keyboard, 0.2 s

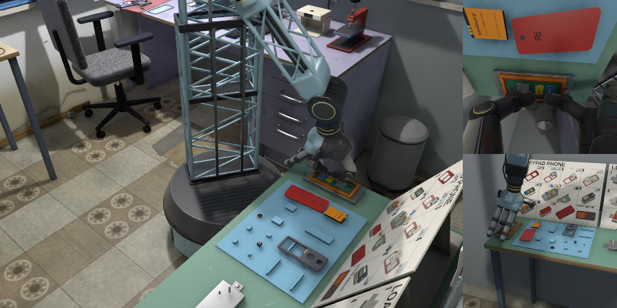R 278 756 890, 19 97 17, -77 4 64, 14, tips 0 -20 158, 30 123 159, 0 17 160, -30 116 165. Camera 798, 0 61 79, 100 0 0

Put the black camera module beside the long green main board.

> a11 r17 s12
